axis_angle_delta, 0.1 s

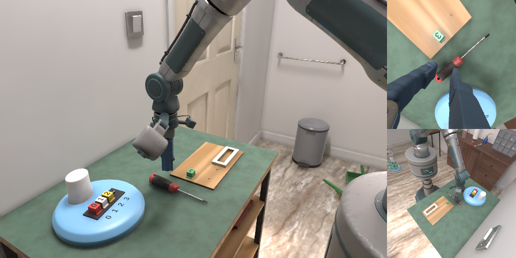R 616 133 83, -1 0 -100, -74 67 1, 32. Base. Camera 29 568 551, 66 -61 -43, -67 -74 1

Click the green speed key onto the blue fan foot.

position: -0.3 -5.2 -1.0; rotation: -0.02 -0.01 -1.00 19.5
